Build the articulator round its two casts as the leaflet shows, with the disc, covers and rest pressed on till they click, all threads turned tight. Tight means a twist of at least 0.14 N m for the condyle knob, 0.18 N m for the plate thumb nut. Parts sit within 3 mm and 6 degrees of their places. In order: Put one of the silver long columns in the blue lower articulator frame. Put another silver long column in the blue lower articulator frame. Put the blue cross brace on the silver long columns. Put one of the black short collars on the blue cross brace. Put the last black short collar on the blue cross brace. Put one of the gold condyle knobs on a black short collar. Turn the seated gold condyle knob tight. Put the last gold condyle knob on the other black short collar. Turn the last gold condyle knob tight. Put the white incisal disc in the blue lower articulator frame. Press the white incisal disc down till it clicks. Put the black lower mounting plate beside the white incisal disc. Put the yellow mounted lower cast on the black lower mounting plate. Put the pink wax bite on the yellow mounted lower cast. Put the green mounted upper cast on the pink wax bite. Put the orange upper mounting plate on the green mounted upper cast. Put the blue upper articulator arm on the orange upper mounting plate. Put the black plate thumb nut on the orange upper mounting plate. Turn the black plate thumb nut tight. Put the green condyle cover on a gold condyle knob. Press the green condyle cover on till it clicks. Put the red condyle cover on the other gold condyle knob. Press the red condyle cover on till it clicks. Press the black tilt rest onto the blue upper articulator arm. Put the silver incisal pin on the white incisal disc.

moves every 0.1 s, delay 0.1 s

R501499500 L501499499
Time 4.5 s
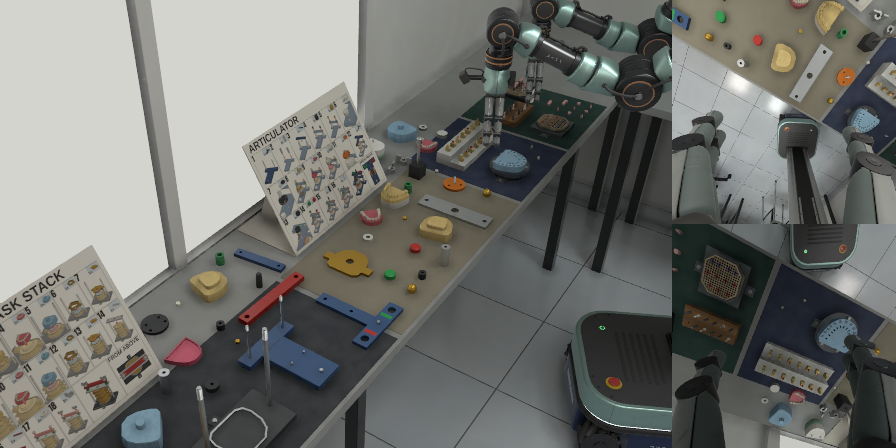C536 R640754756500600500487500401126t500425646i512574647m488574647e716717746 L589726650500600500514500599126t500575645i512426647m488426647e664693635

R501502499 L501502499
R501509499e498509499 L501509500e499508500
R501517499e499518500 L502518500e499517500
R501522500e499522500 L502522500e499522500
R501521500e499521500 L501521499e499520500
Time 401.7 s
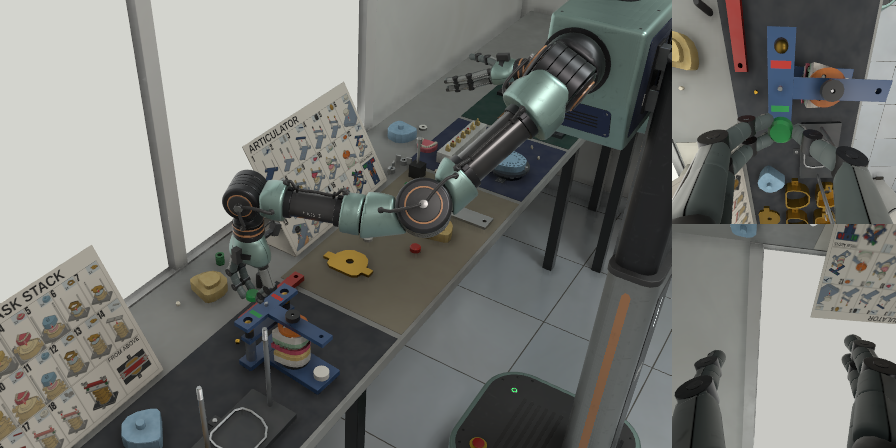C536 R583723714419525553448512415126t500425646i512574647m488574647e698724645 L457760539501600501578500437018t500516645i512481646m488481646e535697529

L499517498
L501512499
L501505500500500500500
hold
hold
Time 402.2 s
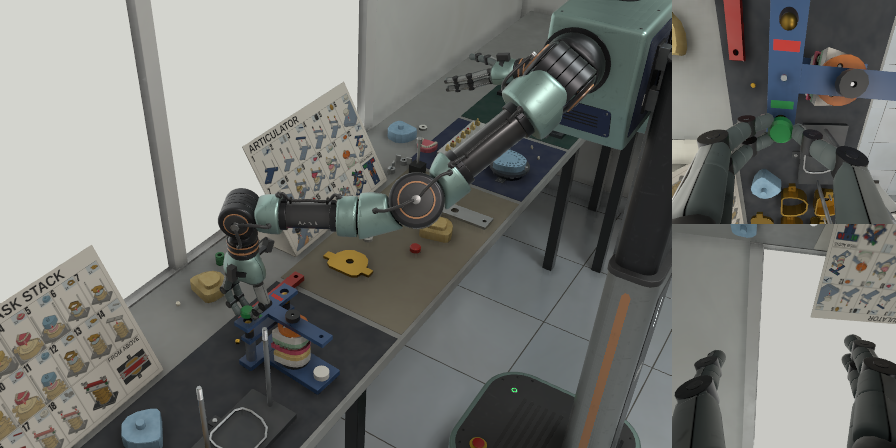C536 R583723714419524553448512415126t500425646i512574647m488574647e698724645 L455767537500600500579500439018t500516645i512481646m488481646e534698532

Lt500482492i500517494
hold
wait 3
L502498501
hold
hold
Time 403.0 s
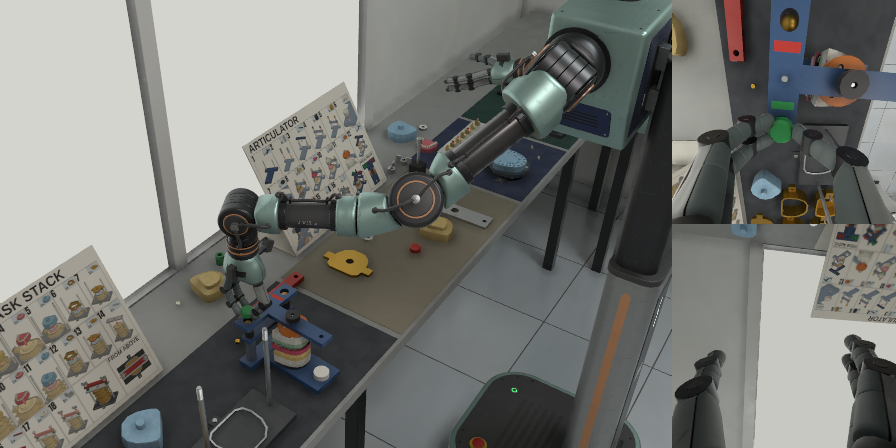C536 R583723714419525553448512415126t500425646i512574647m488574647e698724645 L456767538500600500579500439018t500516645i512481646m488482646e534698532

hold
L502498500
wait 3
L502500500
L501502500501501501500
L501504499502502502500
L501503499502502502500
L502503499
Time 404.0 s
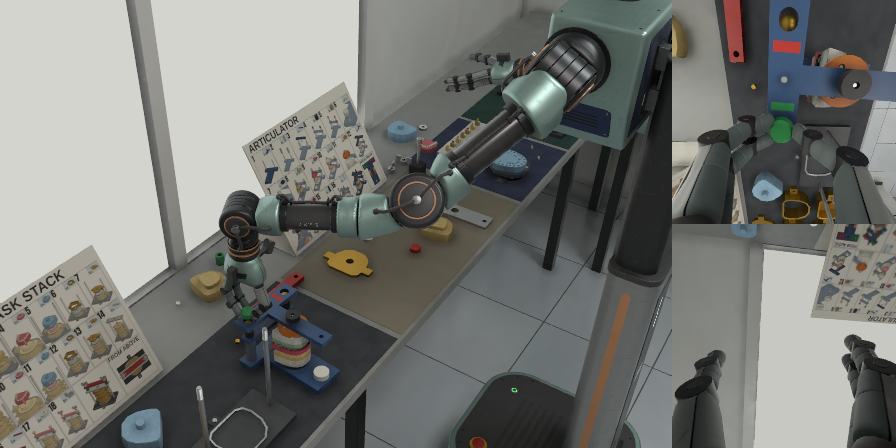C536 R583723714419525553448512415126t500425646i512574647m488574647e698724645 L455768537499600502578502438018t500516645i512481646m488482646e535699531

L502503500
L501503501
L501502501
L501501501
hold
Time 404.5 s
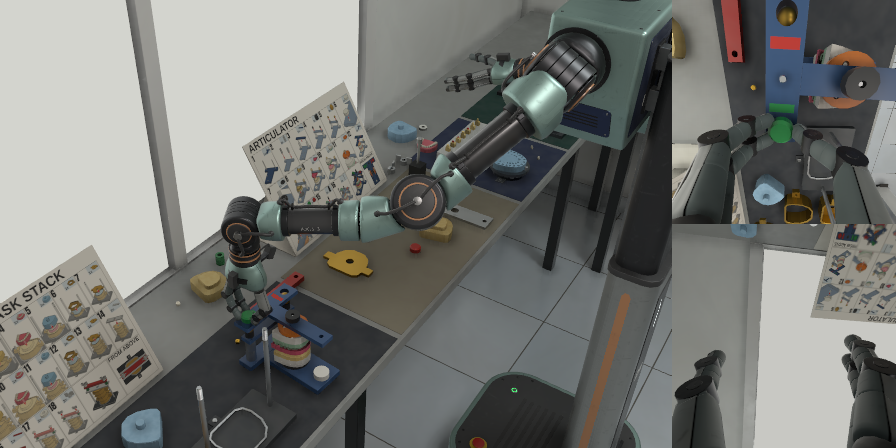C536 R583723714419525553448512415126t500425646i512574647m488574647e698724645 L455770537498600503578503437018t500516645i512481646m488482646e535699532

hold
hold
Lt500491497i500509497m500509497
Lt500501500i500501500m500501500
Lt500501500i500499500m500499500
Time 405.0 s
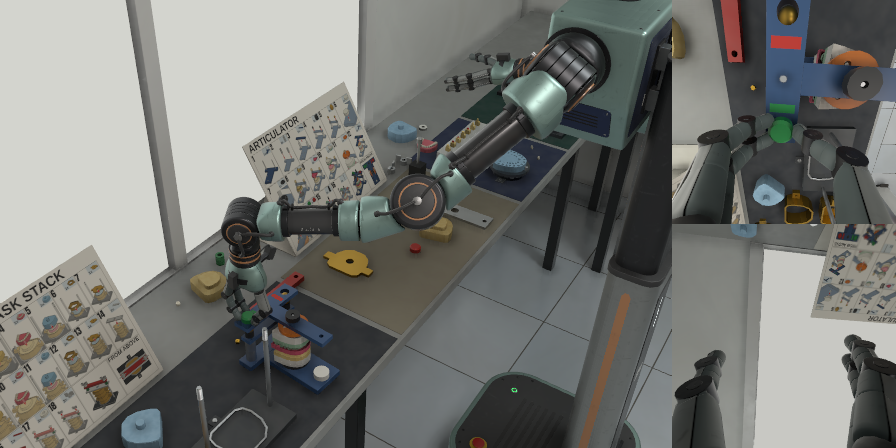C536 R583723714419525553448512415126t500425646i512574647m488574647e698724645 L455771538498600503578503437019t500517645i512481646m488481646e535699532

Lt500502500i500497500m500497500
Lt500503500i500496500m500496500
Lt500507500i500495500m500495500
Li500495500m500495500
Li500499500m500498500
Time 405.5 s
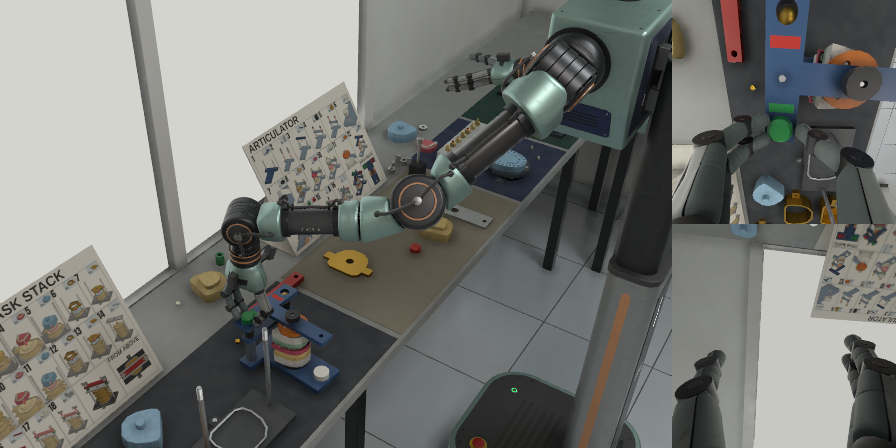C536 R583723714419525553448512415126t500425646i512574647m488574647e698724645 L456771537498600503578503437032t500524645i512475646m488476646e535699532

hold
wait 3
L502494500t500509500i500491500m500492500
L502485500t500517500i500483500m500483500
L505481499500498501500t500524500i500476500m500476500
L512485498500495501500t500526500i500473500m500473500
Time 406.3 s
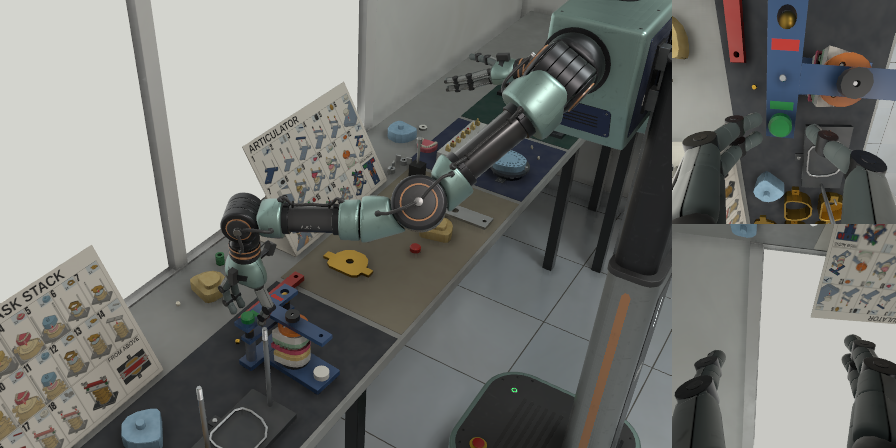C536 R582723714419525553448512415126t500425646i512574647m488574647e698724645 L456766537498600503578503438063t500541646i512461647m488461647e536699528

L520492496500491501500t500525500i500473500m500473500
L525496496501489501500t500526500i500475500m500475500
L527498496501488502500
L527498496500487502500t500510499i500491499m500491499
L526499497500488501500
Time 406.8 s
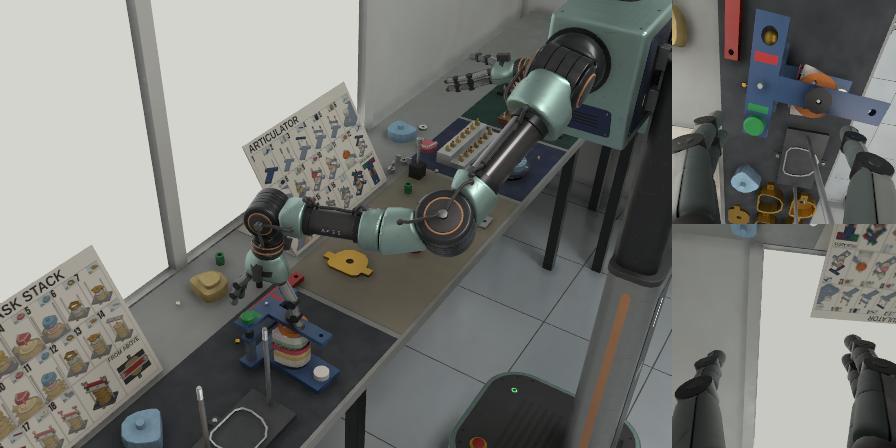C536 R583723714419524553448512415126t500425646i512574647m488574647e698724645 L468764535494600502589506455126t500575646i512427647m488427647e547696511

L522499498501490500500
L515499498501493500500
L507498499
hold
hold
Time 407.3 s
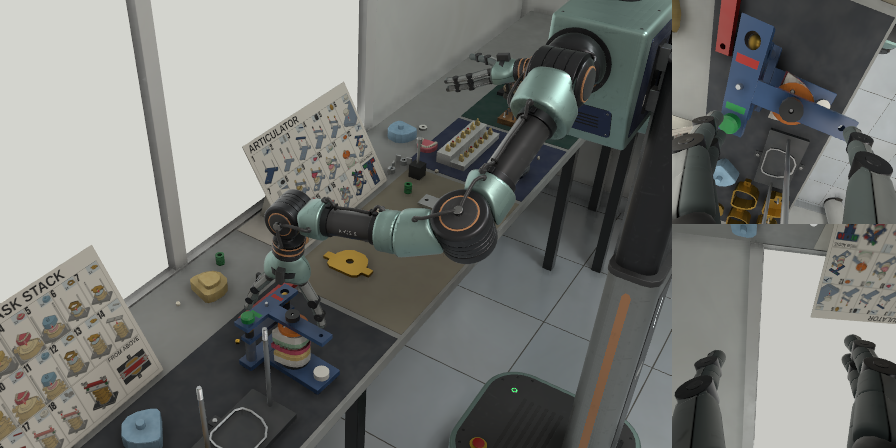C536 R583723714419525553448512415126t500425646i512574647m488574647e698725645 L474764534493600502593507465126t500576645i512426647m488426647e550691504

L502504500
L502509500
L502510500
L501507501
L501506501
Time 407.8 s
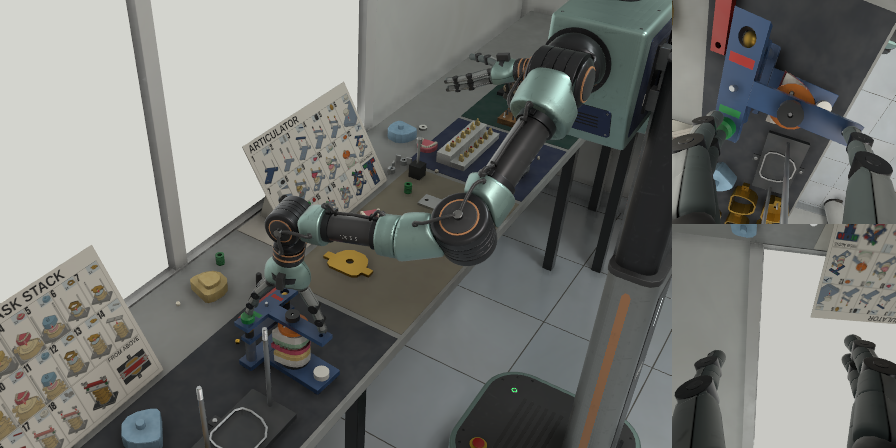C536 R583723714419525553448512415126t500425646i512574647m488574647e698725645 L474768534494600502593506464126t500576645i512426647m488426647e551695506

L501505500
L502506500t500499500
L502507500m500501501
L501507500500500499500m500502501
Lm500503501
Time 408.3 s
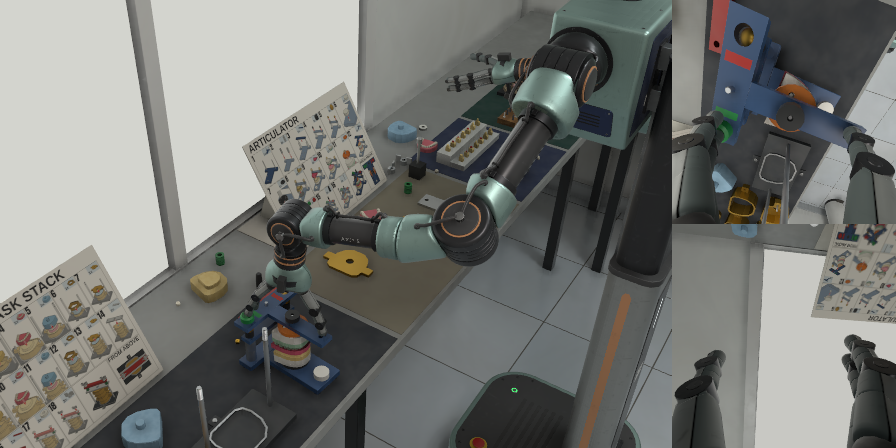C536 R583723714419524553448512415126t500425646i512574647m488574647e698724645 L474769534493600502593507464126t500576645i512426647m488424646e551696506

hold
Lt500498501m500504502
hold
L502509500500500498500m500504502
L502513499t500497501m500505502
L502516499500500497500
L502519498t500496502
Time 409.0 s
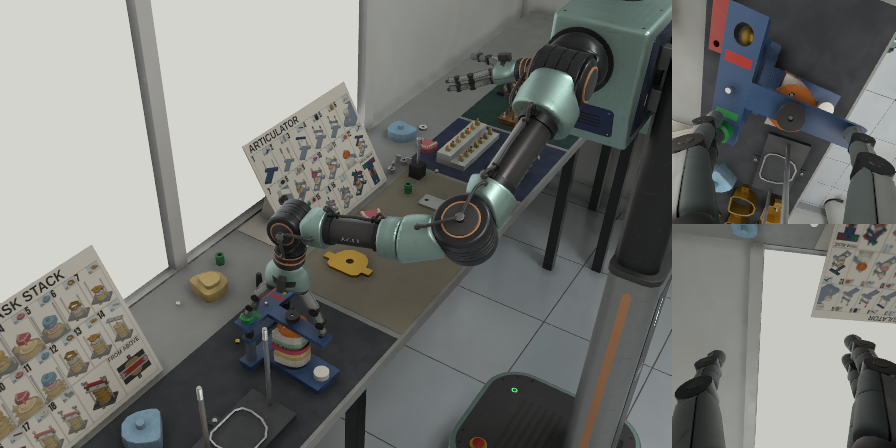C536 R584722715419524553448512415126t500425646i512574647m488574647e698724645 L474770534493600501593507464126t500576645i512426647m488424645e551697508

L502521498500500496500m500507503
L502524498
Lm500508504
Lm500509504
Lt500495502m500510505
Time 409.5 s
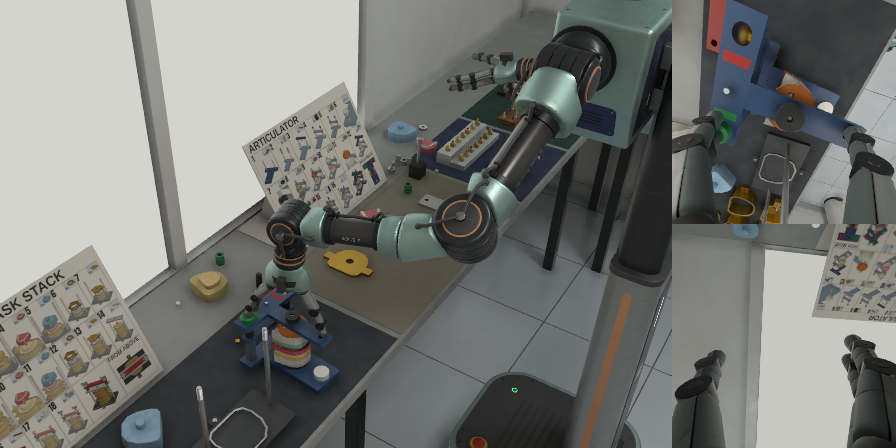C536 R585723715419524553448512415126t500425646i512574647m488574647e698724645 L474770534493600501593507464126t500576645i512426647m488423645e551698509

L501524498m500511505
hold
Lt500494503m500512505
Lm500512505
L501522498t500493503m500513505
L501518498m500513505
L501513499501499497500t500492503m500514505
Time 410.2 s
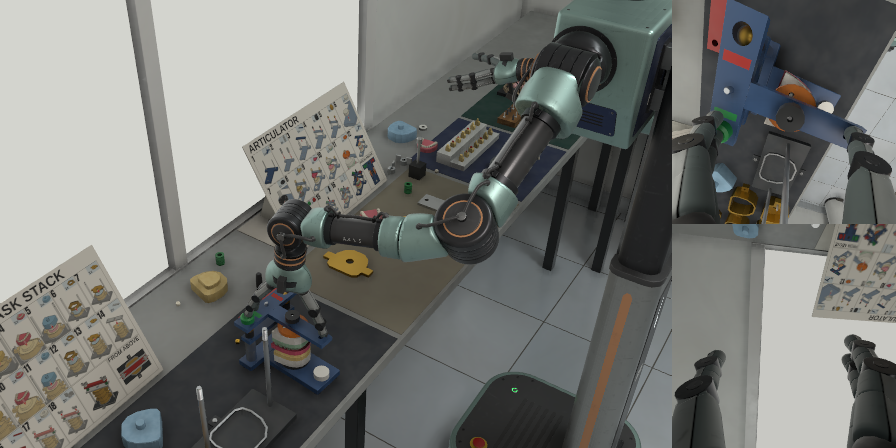C536 R584723715419524553448512415126t500425646i512574647m488574647e698725645 L474770534493600501593507464126t500577645i512426647m488423646e551697508

L501508499501500498500m500515505
L501502500m500515505
L501497500500500499500t500492503
L501492501t500493502m500513505
L503485501501500500500
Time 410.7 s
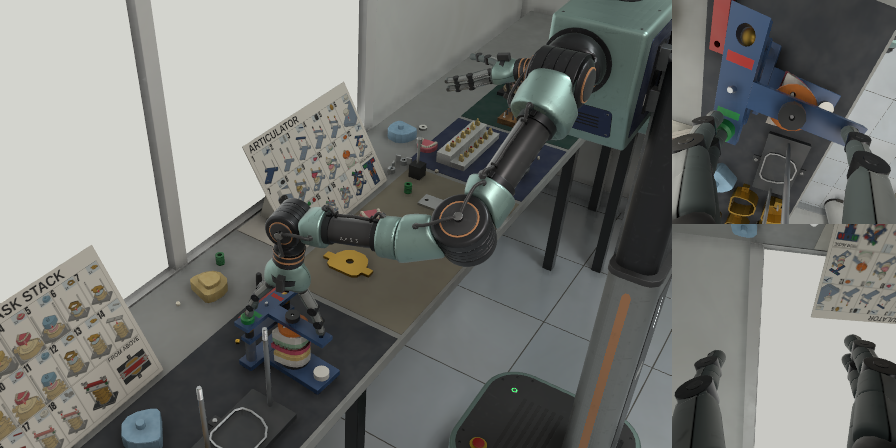C536 R583723714419525553448512415126t500425646i512574647m488574647e698725645 L474769534493600501593507464126t500571647i512426647m488430648e551695505

L503481500t500502499m500506502
L503487500500500500500t500506498m500493498
Lt500506498m500489496
hold
hold
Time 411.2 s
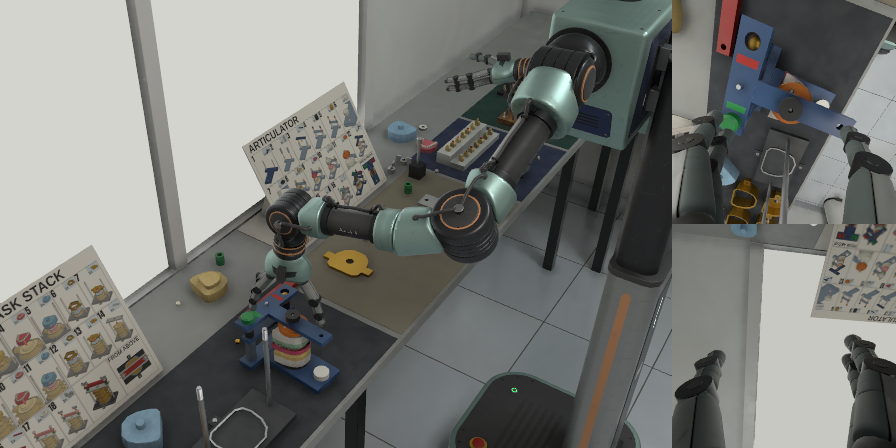C536 R583722714419524553448512415126t500425646i512574647m488574647e698725645 L474763534493600502593507465126t500574646i512426647m488430649e550690503

hold
Lm500499499
Lt500498500i500502500m500501499
L503492502t500490500i500510500m500509500
L505482504t500488500i500512500m500512500
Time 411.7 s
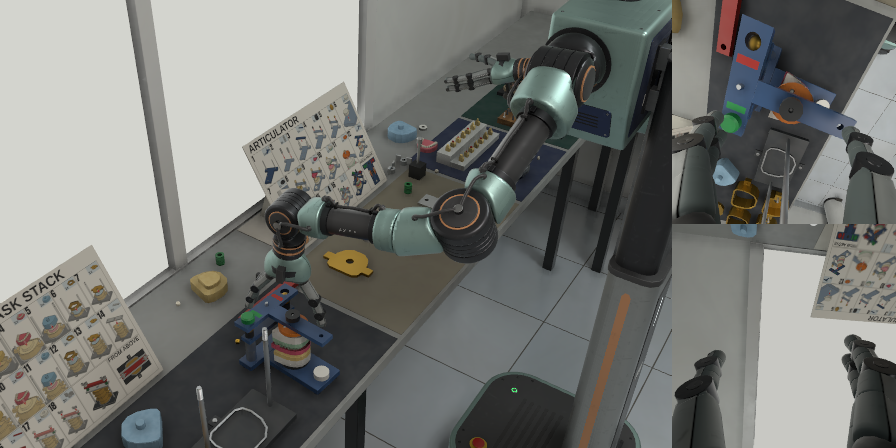C536 R583723714419525553448512415126t500425646i512574647m488574647e698725645 L474762534493600502593507465124t500571646i512430647m488430647e550689502

L509480509500502500500t500489500i500511500m500511500
L516485515500503499500t500492500i500511500m500510500
L523494522500504499500t500494500i500511500m500511500
L528501528499505499500t500495500i500511500m500511500
L532508533499505499500t500494500i500511500m500511500
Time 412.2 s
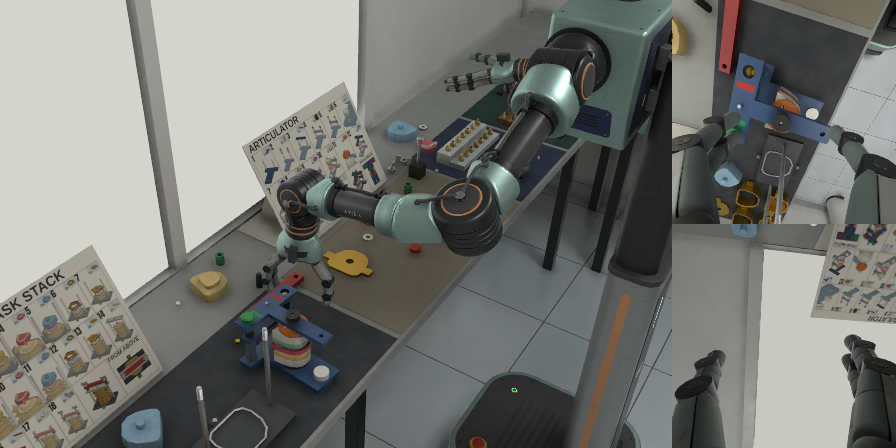C536 R583723714419525553448512415126t500425646i512574647m488574647e698725645 L483757544494600501591506459092t500557646i512448647m488448647e551684498

L535513536499506499500t500493500i500511500m500511500
L536516537500506499500t500492500i500511500m500511500
L537518538500506499500t500492500i500512500m500511500
L537519538499506499500t500491500i500512500m500512500
L536519537499506499500t500491500i500512500m500512500
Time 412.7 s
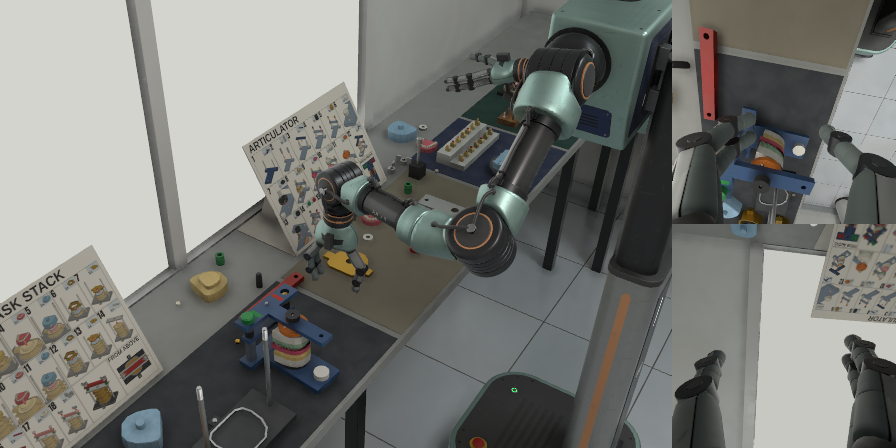C536 R583723714419525553448512415126t500425646i512574647m488574647e698725645 L502767563496600501586504449064t500546646i512465647m488464647e561705507

L535519537499506499500t500492500i500505500m500506500
L535519537500507499500t500489499i500506499m500506499
L536519536500507498500t500488499
L536520536499506498500t500498499i500502499m500502499
L536520537499506499500t500489498i500511498m500511498
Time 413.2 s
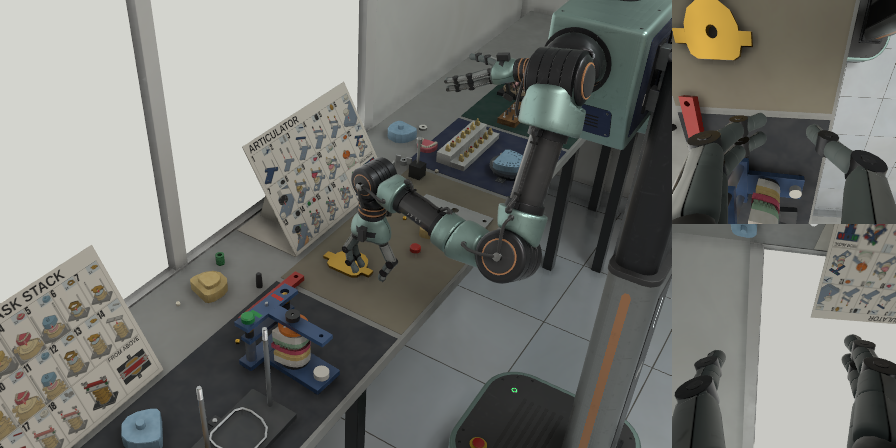C536 R583723714419525553448512415126t500425646i512574647m488574647e698725645 L521777582499600500580501439041t500532645i512474646m488473646e581726530

L534518535499506499500t500495500i500501500m500501500
L530516530500505499500i500499501m500499501
L522512522500504500500
L513507512500502500500
hold
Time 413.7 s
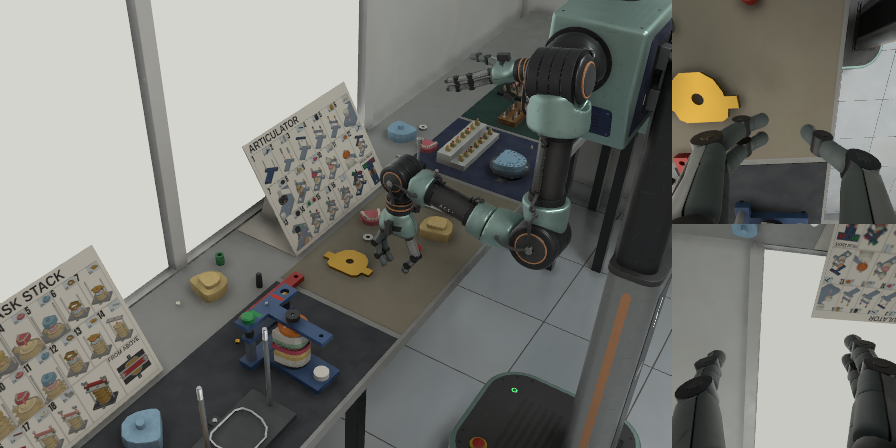C536 R583723715419525553448512415126t500425646i512574647m488574647e698725645 L534785596500600499575500433035t500527645i512475647m488475647e598732549

hold
hold
hold
hold
L501500500
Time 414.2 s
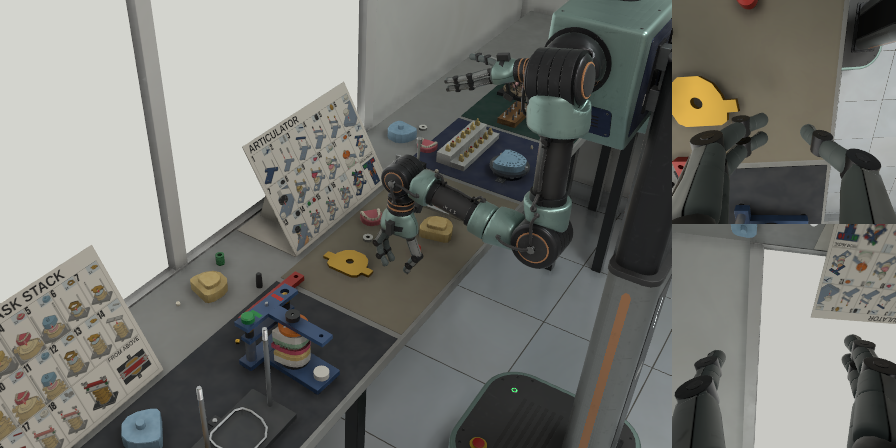C536 R583723715419525553448512415126t500425646i512574647m488574647e698725645 L534785596500600499575500433035t500527645i512475647m488474647e598732549

L500501500
hold
hold
L500499499
hold
B500498497
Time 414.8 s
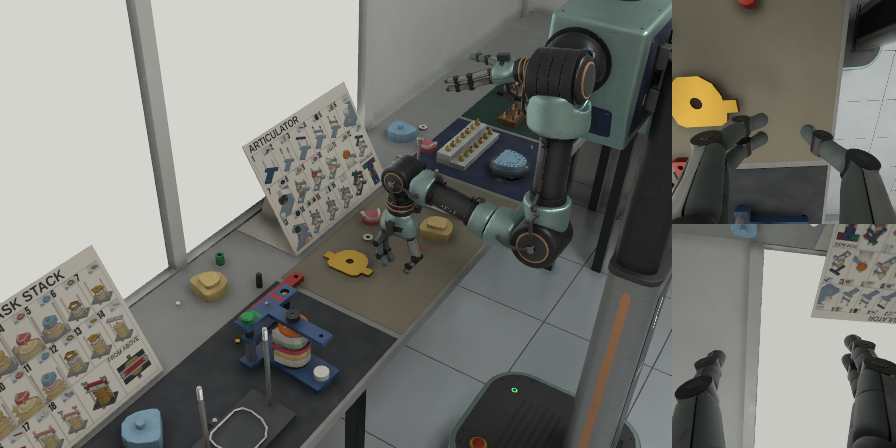C536 R583723715419525553448512415126t500425646i512574647m488574647e698725645 L534785596500600499575500433035t500527645i512475647m488474647e598732549

B500488486
B500474469
B500461453
B500456447
B501459451
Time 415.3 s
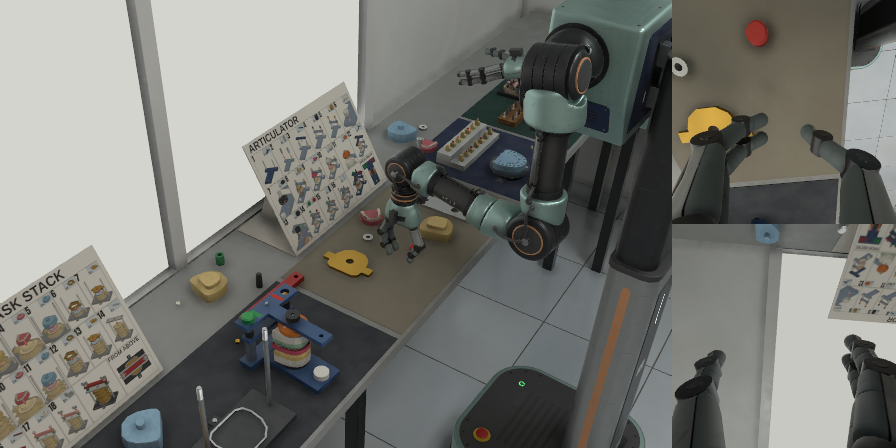C536 R601722729425525561440512421126t500425646i512574647m488574647e713724650 L541785616500600500567500426035t500527645i512475647m488474647e602732567

B501472467
B500488485
hold
hold
hold
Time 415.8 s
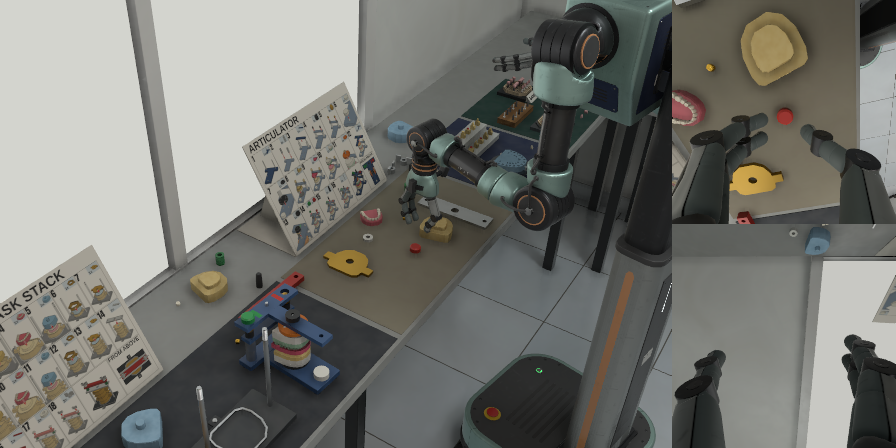C536 R619722741430524567434512426126t500425646i512574647m488574647e719725651 L549785633500600499561500421035t500527645i512475647m488474647e603732575

hold
hold
hold
hold
hold
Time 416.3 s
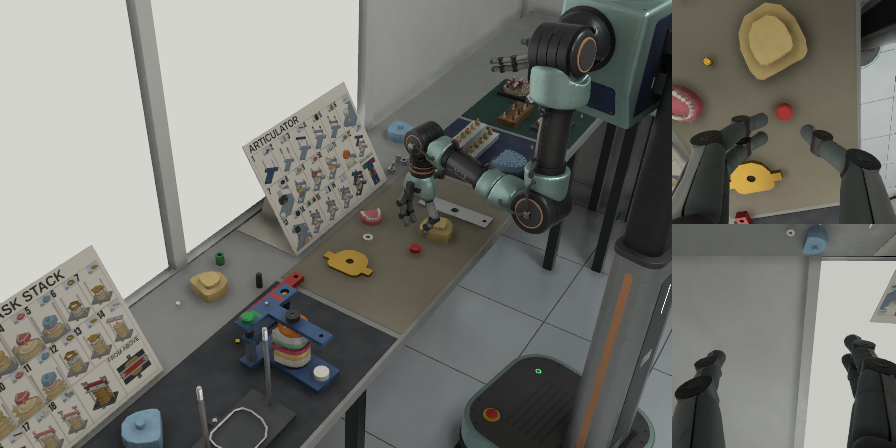C536 R619723741430525567434512426126t500425646i512574647m488574647e719725652 L550785633500600499561499421035t500527645i512475647m488474647e604732575

hold
L500509498
L501517498
L502518498
L501514498
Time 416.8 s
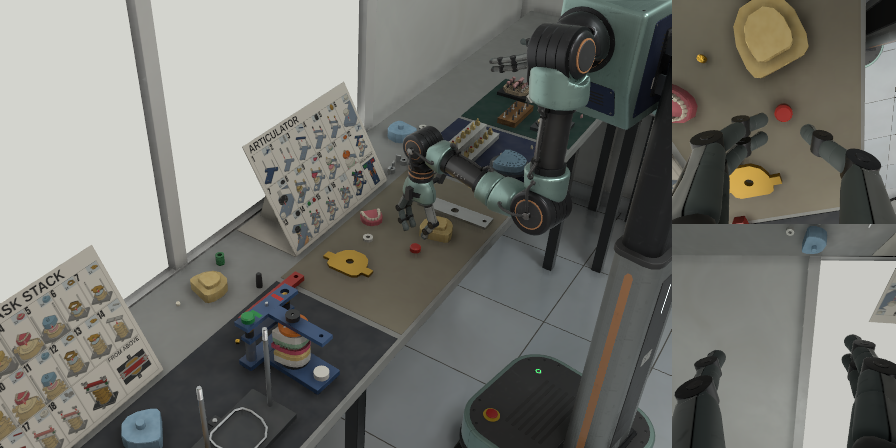C536 R619723741430525567434512426126t500425646i512574647m488574647e719725651 L549790632500600499561499421035t500527645i512475647m488474647e604732575

L501509499501501500500
L500504499
L500501499500500500500
hold
hold
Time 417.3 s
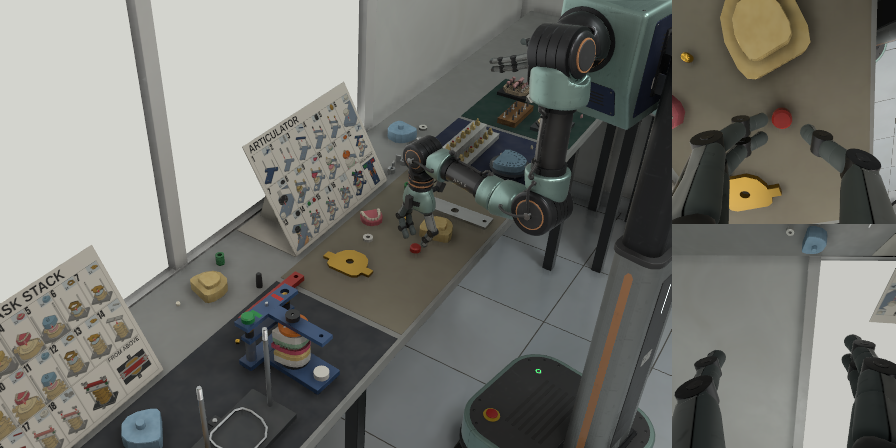C536 R619723741430525567434512426126t500425646i512574647m488574647e719725652 L549794632500600499561499421035t500527645i512475647m488474647e604732575

hold
hold
L501508500
L501516501501500500500
L501518500
L500515500
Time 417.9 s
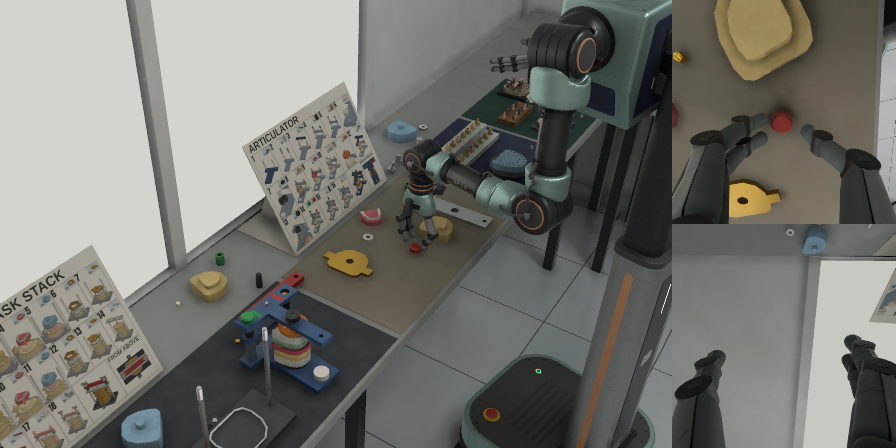C536 R619723741430525567434512426126t500425646i512574647m488574647e719725652 L549798632500600500561500421035t500527645i512475647m488474647e604732575

L500508500
hold
hold
Lt500496500i500504500m500505500
Li500505500
Lt500495500i500505500m500505500
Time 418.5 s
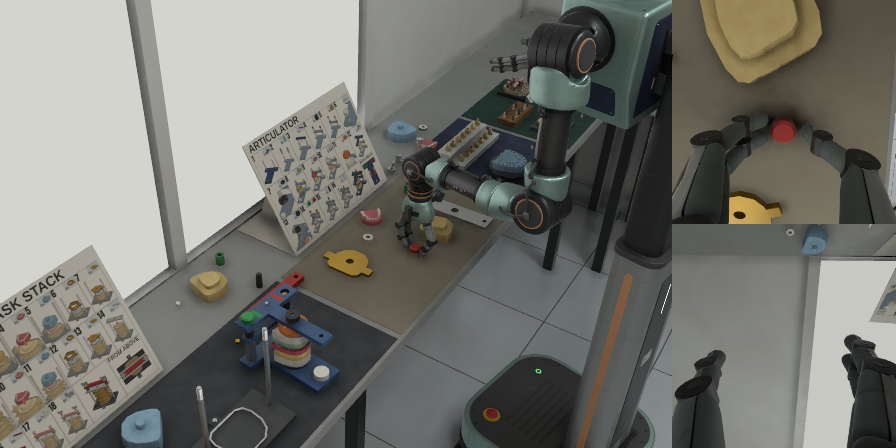C536 R619723741430525567434512426126t500425646i512574647m488574647e719725652 L549801632500600500561500421032t500525645i512476647m488476647e604732576

Lt500496500i500505500m500505500
Lt500496500i500505500m500505500
Lt500496500i500505500m500505500
Lt500501500i500505500m500501500
Lt500496499i500503499m500504499
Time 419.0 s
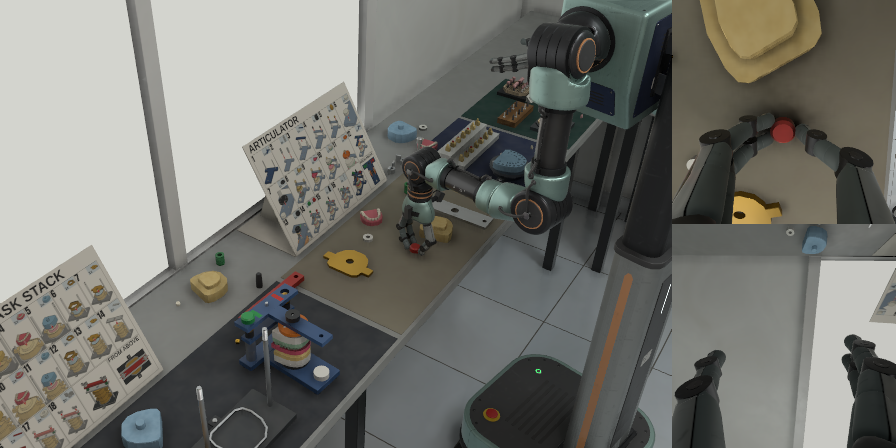C536 R619723741430525567434512426126t500425646i512574647m488574647e719725652 L549801632500600500561500421021t500521646i512482647m488482647e604732576

Lt500488495i500508496m500510496
Lt500480492i500513494m500515494
Lt500485494i500510496m500511496
Lm500511496
Lt500485495i500510497m500512496
Lt500485494i500511496
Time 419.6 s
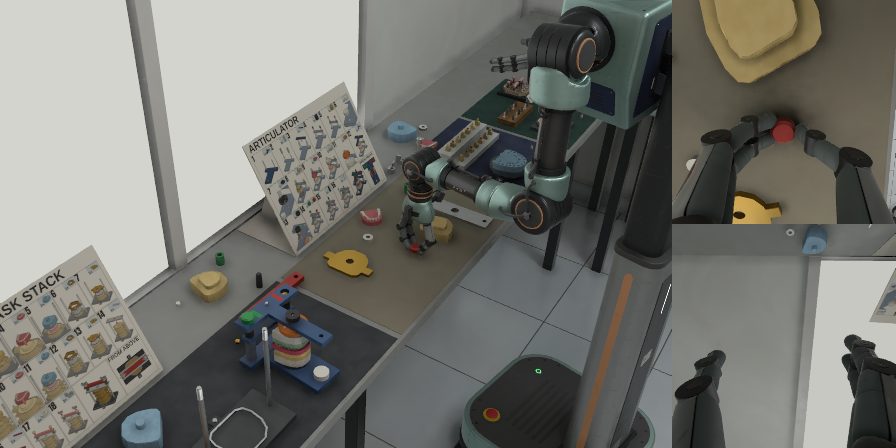C536 R619723741430525567434512426126t500425646i512574647m488574647e719725652 L549801632500600500561500421018t500519645i512484646m488483646e604732575

Lt500484494
Li500512496m500513495
hold
Lt500483493m500514495
Li500513495
L501498499
L500488499t500482493i500514495m500515495
L499477498t500482492m500515494
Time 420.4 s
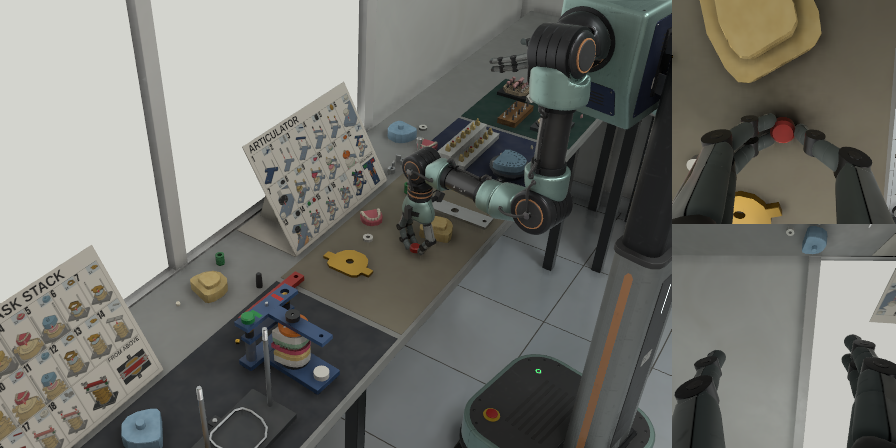C536 R619723741430525567434512426126t500425646i512574647m488574647e719725652 L549801632500600500561500421018t500519645i512484646m488483647e604732575

L494470497t500481492
L489470495m500516494
L480470492500501500500i500515494
L474471488t500480491
L467472485500502500500
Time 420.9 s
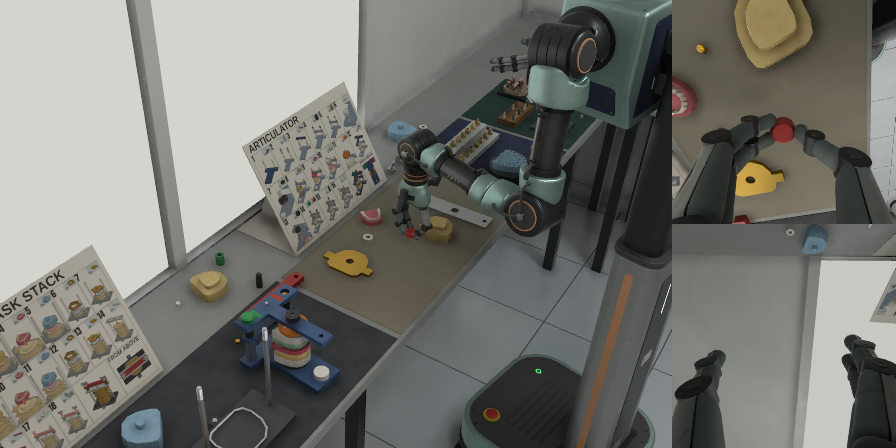C536 R619723741430524567434512426126t500425646i512574647m488574647e719725652 L543785630500600500560500420018t500519645i512484646m488483647e594731569

L462473484
L459475482500502499500
L457477482
L457478481500502500500
L456479481
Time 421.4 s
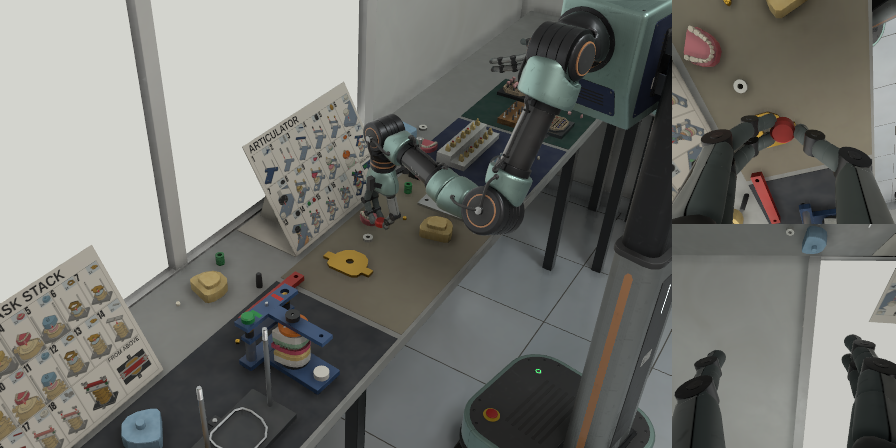C536 R618723740430525567434512426126t500425646i512574647m488574647e719725652 L522772621501600500558500418018t500518645i512484646m488483647e569721559

L458479482500502500500
L461480483
L469484486500501501500
L478488490500501501500
L490494495
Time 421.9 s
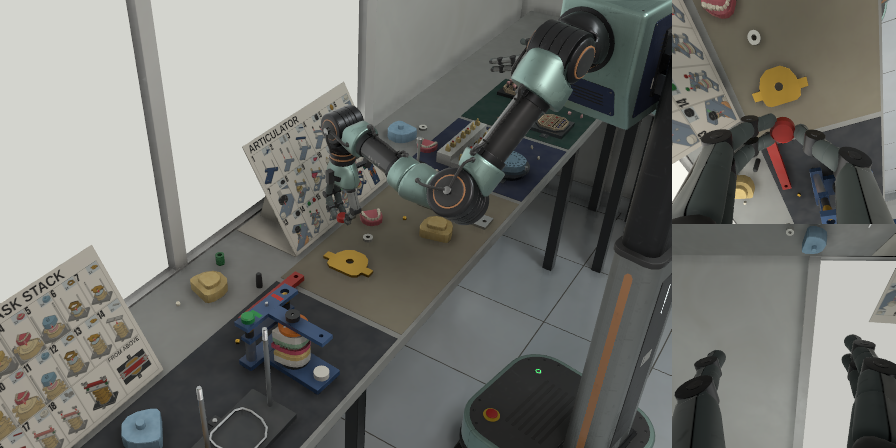C536 R618723740430525567434512426126t500425646i512574647m488574647e719725652 L501763613501600500556500417018t500518645i512484646m488483647e555711555

L497497498
hold
hold
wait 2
L502499500
L503499501
